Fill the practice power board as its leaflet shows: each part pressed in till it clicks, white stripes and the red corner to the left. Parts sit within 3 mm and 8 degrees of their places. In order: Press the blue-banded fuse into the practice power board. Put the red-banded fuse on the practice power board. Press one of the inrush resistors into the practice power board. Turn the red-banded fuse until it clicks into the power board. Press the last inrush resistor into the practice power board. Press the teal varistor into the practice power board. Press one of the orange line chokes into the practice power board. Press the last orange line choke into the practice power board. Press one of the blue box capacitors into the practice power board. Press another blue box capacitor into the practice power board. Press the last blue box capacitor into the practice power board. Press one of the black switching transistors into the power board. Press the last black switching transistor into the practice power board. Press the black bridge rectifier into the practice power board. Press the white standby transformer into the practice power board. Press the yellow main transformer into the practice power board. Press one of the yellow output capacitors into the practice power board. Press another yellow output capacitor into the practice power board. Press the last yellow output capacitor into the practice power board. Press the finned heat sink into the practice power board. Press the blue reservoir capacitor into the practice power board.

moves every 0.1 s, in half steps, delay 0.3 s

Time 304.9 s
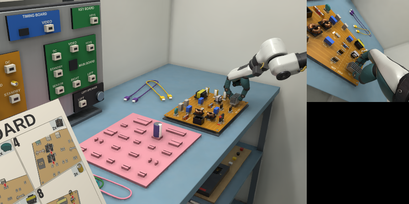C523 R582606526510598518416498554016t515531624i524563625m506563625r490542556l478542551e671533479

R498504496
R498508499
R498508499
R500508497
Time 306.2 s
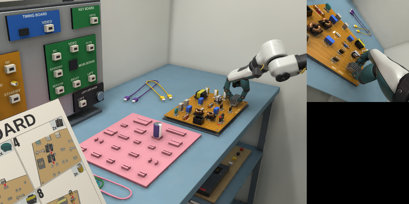C523 R582607526509598519416498554017t515531624i524562625m506562625r490543556l478542551e670534478

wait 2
Rt502509498i499495499m500495499
R498496496t499500500i500499500m500499500
Rt500498500i500502500m500502500
Rt500496500i500504500m500504500
Rt501492500i500508500m500509499r500499502l500499501
Rt500492500i500508500m500509499r500497503l501497503
Rt500495500i500505500m500506500r500498506l501498506
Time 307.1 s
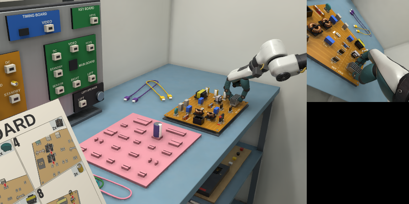C523 R582607526509598519416498554020t515529624i524564625m507564626r490543556l478542551e671534479

Rm500501500r500499504l500499504
R498496499r500500503l500500503
R498492499r500500502l500500502
R495480496r500500502
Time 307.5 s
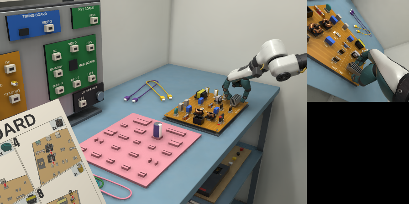C523 R582607526509598519416498554036t515521624i524572625m507573625r490541561l479539556e671534479

R491462492r500500502l500500502
R474448478499500502500r500500502
R451444459496500502500r500500502l500500502
R430454440495500503500r500500502
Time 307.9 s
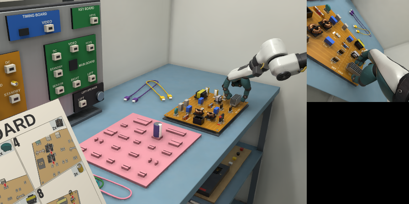C523 R582604526509598519416498554036t515521624i524572625m507572625r490541563l478539558e671531481

R419468429493500502500
R413482423493500502500
R410490424493500502500
R409496422495500503500
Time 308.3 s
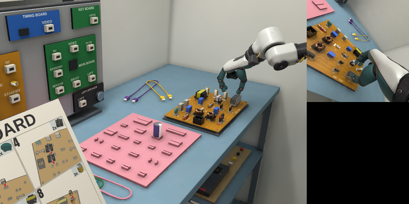C523 R572595517507598516416497554036t515521624i524572625m507572625r490541565l478539560e665539477

R410498424495500503500
R413498423495500503500
R413498423493500502500
R413498423495500503500
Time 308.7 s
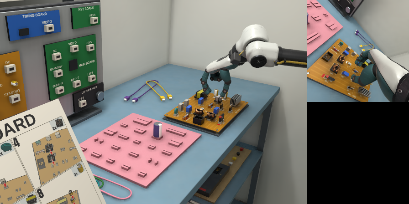C523 R551594500505599511416498555036t515521624i524572625m507572625r490541566l478539560e645556458

R412496425495500503500
R414498425495500503500
R416500426493500505500
R417504427493500505500
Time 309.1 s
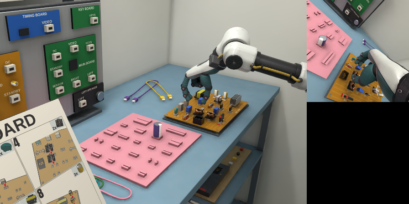C523 R535594486504600507416499555036t515521624i524572625m507572625r490541566l478539560e625561440

R420508430495500503500
R433516440495500503500
R453526457
R474524475
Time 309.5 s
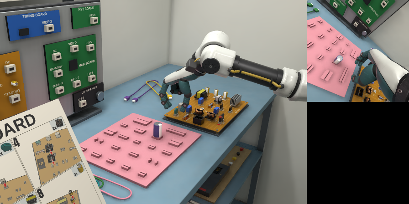C523 R518595472501600502416500555036t515521624i524572625m507572625r490541566l478539560e609558427

R492512488
hold
hold
hold
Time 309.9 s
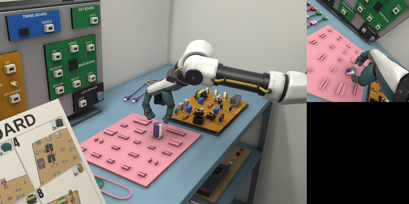C523 R509600464501600500416500555036t515521624i524572625m507572625r490541566l478539560e604556424

hold
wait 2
R503496500
hold
hold
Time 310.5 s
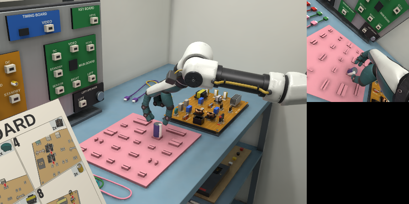C523 R509600464500600500416500555036t515521624i524572625m507572625r490541566l478539560e604556424

hold
R503502500500498500500
R504508501
R504514501
R501518498
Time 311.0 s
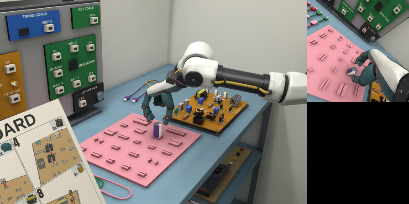C523 R509600464500600500416500554036t515521624i524572625m507572625r490541566l478539560e605556424

R501520498
R501518498
R501512498
R503506497
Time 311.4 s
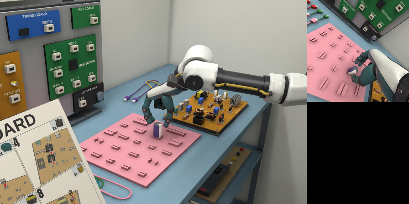C523 R509603464500600500416500554036t515521624i524572625m507572625r490541566l478539560e605556424

hold
hold
R500496497
hold
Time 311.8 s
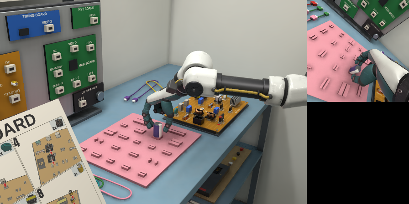C523 R510606464500600500416500554036t515521624i524572625m507572625r490541566l478539560e605556424

hold
R501496498t500504500i500495500m500495500
hold
Ri500495500m500495500
Rt500503500i500495500m500495500
Rt500503500i500495500m500495500
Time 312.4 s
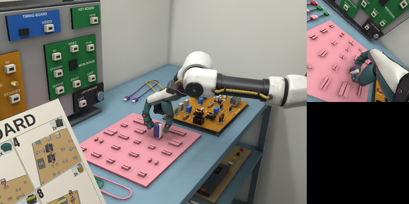C523 R509606464500600500416500554028t515525624i524568625m507568625r490541566l478539560e605556424

Ri500495500m500495500
Rt500503500i500495500m500495500
Rt500499500i500499500m500495500
Rt500506499i499497499m500498499l501500499
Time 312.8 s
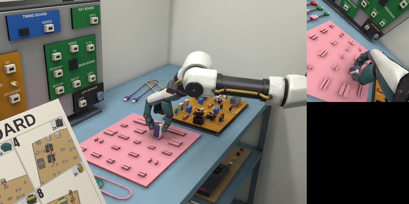C523 R509606464500600500416500554021t515527624i524563626m507563625r490541566l478539560e605556424

Rt501514496i498494498m499495497r500500497l501500497
R501494498t501515496i499494498
R501490498
R504476501500504500500t501513497i499492498m500494498r500500497l501500497
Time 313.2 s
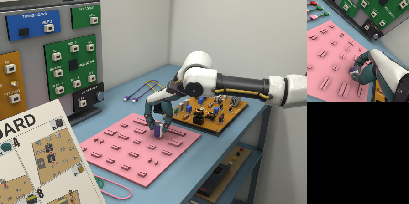C523 R509606464500600500416500554019t515527624i524562625m507561625r490541565l479539559e605556424

R509456508500512500500t501513497
R519446518500524500500t501514497r500500497
R528450529500532500500r500500497l500500498
R536462538500538500500
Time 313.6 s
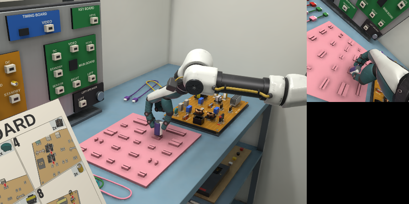C523 R510602465500600500418500557018t515529624i524562626m506561625r490540561l479539555e605556424

R538472542500540500500t501516496i498491497m500492497r499501497l500501498
R538480542500542500500t501517495i498490497
R536486538500540500500t501519494i498489496m500491496l500501499
R537488540501540498500t501513496i499492497m499494497r500501499l500501499
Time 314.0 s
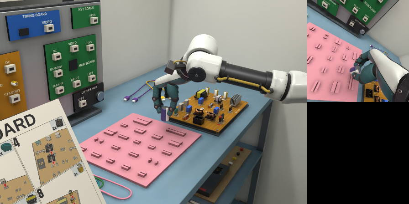C523 R516594473500600500435500576018t515529624i524562626m506561625r490540558l479539553e607557426

R537490540501540498500
R536492541500540500500r500501499l500501499
R536494541500540500500r500501499
R536496541501540498500
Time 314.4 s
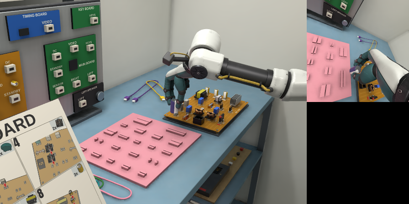C523 R525592482500600500462500592017t515529624i524562625m506561625r490542557l478541552e608557430

R534496540501540498500
R536498538500540500500
R537498540500540500500
R537500540501540498500
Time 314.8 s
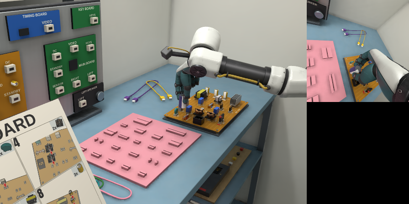C523 R531592490500600500486500599017t515529624i524562625m505560625r490542556l478541551e608557435

R538500542501540498500
R536502541500540500500
R536504541500540500500m501496499r500501500
R537508540500540500500
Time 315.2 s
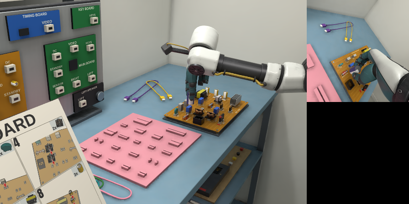C523 R538593499500600500514500599017t515529624i524562625m505560625r490542556l478541551e608555441

R537514540501540498500
R533522536501536498500
R526532528500530500500
R518530516500520500500
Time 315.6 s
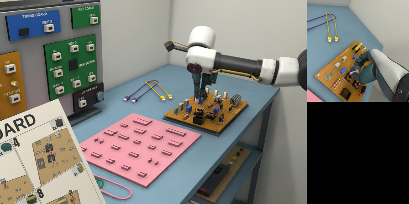C523 R546596507500600500541500591017t515529624i524562625m506561625r490543556l478541551e607553447

R509514505500510500500
hold
hold
R501500498500508500500
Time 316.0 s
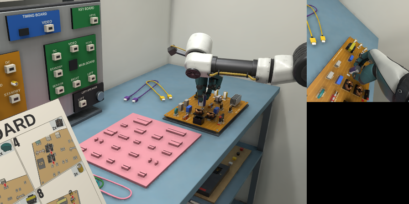C523 R549601512500600500555500584017t515529624i524562625m507561625r490543556l478541551e606551450

R503502500498516499500
R503502500498514499500
R503500500
R503500497
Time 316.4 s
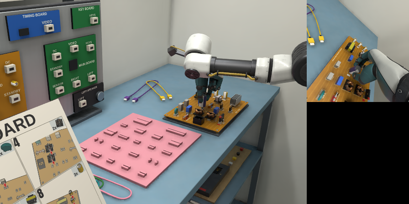C523 R550602512500600499559501580017t515529624i524562625m507561625r490543556l478541551e604550450

R503500497
R503502497
R501502498
hold
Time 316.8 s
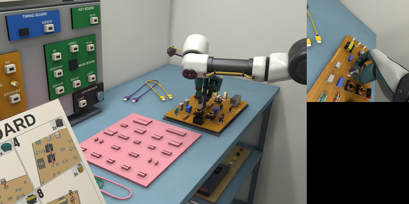C523 R550603512501600499562501579017t515529624i524562625m507561625r490543556l478541551e603549450

Rt503514496i498491497m499494497
R503500497t503516495i498490497m499493497
Rt503518495i498489497m499492497
Rt503519494i498489496
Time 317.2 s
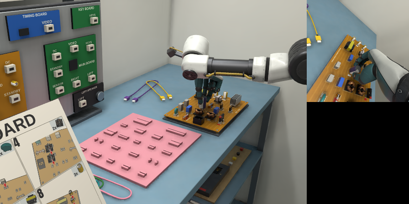C523 R550603512501600499562501579017t515529624i524562625m506561625r490543556l478541551e603549450

R503502497
R501506498
R500510497
R501512496
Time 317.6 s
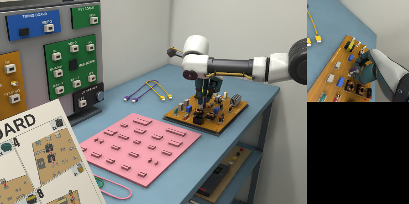C523 R550603512500600499561500579016t515529624i524561625m505560625r490543556l478541551e603549450

R503514497
hold
R503510497
hold
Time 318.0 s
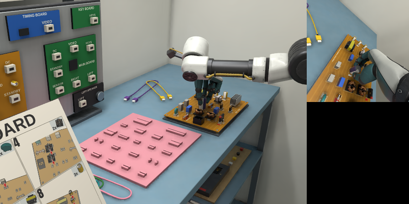C523 R550605512500600499561500579016t515529624i524562625m505560625r490543556l478541551e603549450

R503506497
R503500497
R503496497
R503496497
R503494497
hold
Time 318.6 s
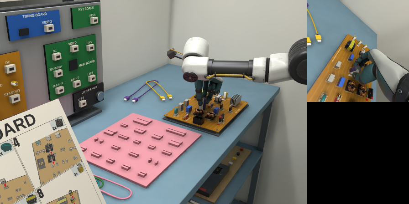C523 R550604512500600499561501579016t515529624i524561625m505560625r490543556l478541551e603549450

hold
Rt503514496i498491498m500495498
R501496498t501505499i499497499m500498499
Rt500499500i500501500m500501500
Rt500497500i500503500m500503500
Rt500495500i500505500m500505500
Rt500493500i500508500m500510500r500498503l500500503
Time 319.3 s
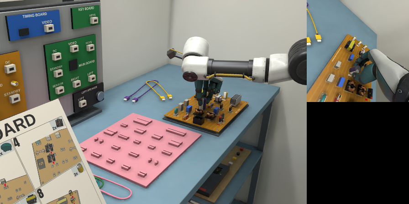C523 R550604512501600499561501579019t515528624i524563625m505561625r490543556l478541551e603549450

Rt500496500i500506500r500499503l500499503
Rm501505500r500498507l501498506
Rt500501500r500500504
R501494496r500500504l500500503
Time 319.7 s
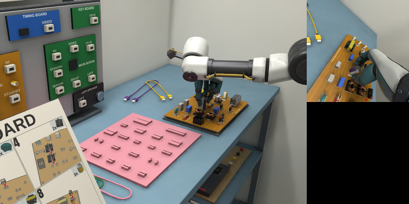C523 R550604512501600499561501579033t515522624i524570625m505571625r490542559l478541554e603549450

R501488496r500500502l500500502
R503468497l500500502
R501444498r500500502
R501420498503500505500r500500502
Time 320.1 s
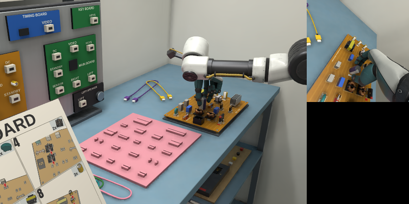C523 R550603512501600499561501579033t515523624i524571625m506571625r490541564l478540558e603549450

R503404497507500511500r500499501
R506394500514500517500r500499501
R505392504519500524500
R501394517519500524500
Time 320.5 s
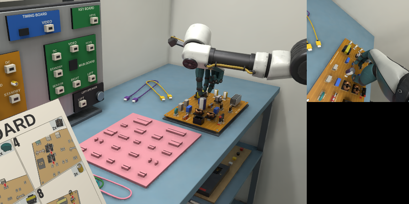C523 R550590512497600501561501579033t515523624i524571625m506571625r490541566l479540559e606550452

R496402533514500517500
R488432548500500500500
R484470552486500483500
R487494546479500472500
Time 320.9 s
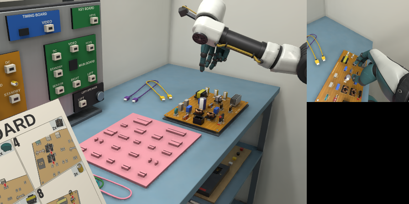C523 R549569516482597513561501579033t515523624i524571625m506571625r490540566l479540559e610550456

R488500532479500472500
R496498515487500481500
R500494503495500493500
hold
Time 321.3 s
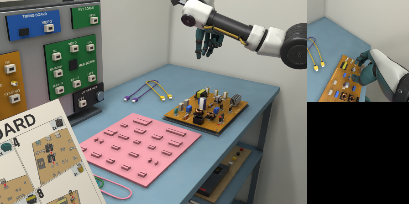C523 R547566525497600501561501579033t515523624i524571625m506571625r490540566l479540559e598540462

hold
hold
hold
hold
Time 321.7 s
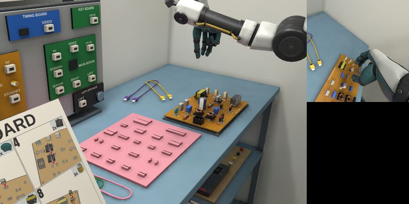C523 R547566526500600499561501579033t515523624i524571625m506571625r490540566l479540559e597538463

hold
hold
hold
hold
